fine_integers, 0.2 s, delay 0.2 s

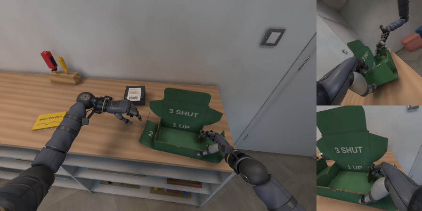R 481 -112 63, 20 67 -72, 98 -18 10, 86, tips 15 -2 125, 27 105 124, 4 93 126, -13 95 121, -28 95 107. L 517 197 110, 9 -54 -84, -12 83 -54, 25, tips 15 -19 124, 15 -74 125, 6 -43 74, -10 -40 66, -22 -40 58. Base. Camera 127 15 622, 70 13 -70, 18 -98 0
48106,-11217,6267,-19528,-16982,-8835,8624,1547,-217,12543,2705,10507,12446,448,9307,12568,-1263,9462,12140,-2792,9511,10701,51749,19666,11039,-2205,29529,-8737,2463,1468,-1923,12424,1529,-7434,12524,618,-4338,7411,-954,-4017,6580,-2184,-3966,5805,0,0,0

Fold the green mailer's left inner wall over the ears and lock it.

48244,-11271,5293,-19629,-16809,-8394,7141,1548,725,12678,2119,9681,12683,447,9286,12567,-1272,9521,12144,-2763,9456,10676,51738,19089,5196,-3917,27206,-12591,2478,1482,-1918,12415,1525,-7421,12520,616,-4347,7393,-955,-4023,6586,-2090,-3865,5928,3,1,3
